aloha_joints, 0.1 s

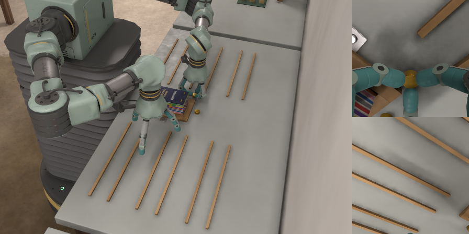R joints 97 62 -95 124 -121 108 118, 400 -292 120, 0 1 -100, 1 100 1, 142, tips 0 -82 147, 71 41 147, -71 41 147. L joints 75 20 -86 102 -141 112 121, 457 41 11, 0 1 -100, 24 97 1, 14, tips 0 16 133, 13 -7 132, -13 -7 132. Torso joints 265. Base. Camera 690 -1065 968, -19 70 -69, 96 29 2
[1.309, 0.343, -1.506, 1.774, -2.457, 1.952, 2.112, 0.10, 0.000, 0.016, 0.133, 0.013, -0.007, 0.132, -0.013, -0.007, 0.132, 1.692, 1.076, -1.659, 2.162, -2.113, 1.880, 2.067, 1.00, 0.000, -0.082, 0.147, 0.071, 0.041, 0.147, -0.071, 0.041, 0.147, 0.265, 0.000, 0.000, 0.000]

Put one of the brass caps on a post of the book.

[1.352, 0.332, -1.470, 1.798, -2.438, 2.012, 2.180, 0.00, 0.000, 0.014, 0.132, 0.011, -0.006, 0.131, -0.011, -0.005, 0.131, 1.692, 1.076, -1.659, 2.163, -2.113, 1.879, 2.067, 1.00, 0.000, -0.082, 0.147, 0.071, 0.041, 0.147, -0.071, 0.041, 0.147, 0.265, 0.000, 0.000, 0.000]
